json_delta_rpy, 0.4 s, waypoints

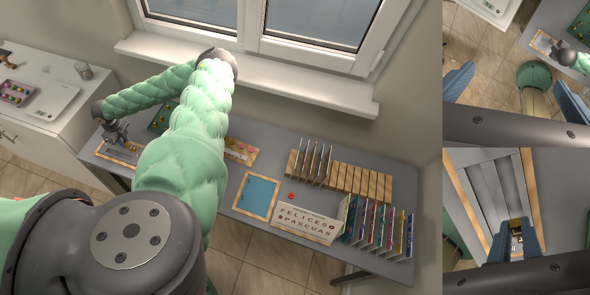R 633 168 821, 0 -1 -100, 95 -31 0, 15. L 678 425 1416, 0 0 -100, 0 -100 0, 110. Base. Camera 46 -337 1783, 51 7 -85, 7 -100 -4

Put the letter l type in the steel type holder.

{"right": {"position": {"x": -0.2, "y": 0.0, "z": -2.7}, "rotation": {"roll": 0.1, "pitch": -0.1, "yaw": 0.1}, "grip": 0.00}, "left": {"position": {"x": -0.2, "y": 0.4, "z": 0.0}}}
